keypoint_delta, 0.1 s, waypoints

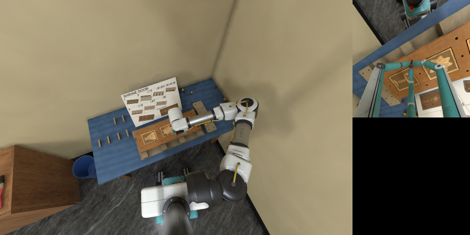R 26 1044 383, 11 99 3, -79 7 61, 9, tips 0 -11 199, 9 5 199, -10 6 199. Base. Camera 1155, 0 90 43, 100 0 0

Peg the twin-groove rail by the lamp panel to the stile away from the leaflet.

R502512501489501503503499493t500512496i484491493m516488492 B500500500
